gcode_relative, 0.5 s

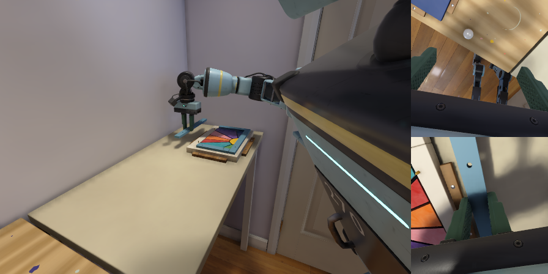R 458 -584 65, 1 -1 -100, 94 -33 2, 23. L 523 207 272, 0 0 -100, 0 -100 0, 110. Base. Camera 306 192 336, 9 -92 -37, -100 -9 -1

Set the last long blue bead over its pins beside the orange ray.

T1 G91 G1 X-42.1 Y15.4 Z-7.8 A0.2 B-0.1 C0.2 S13.0
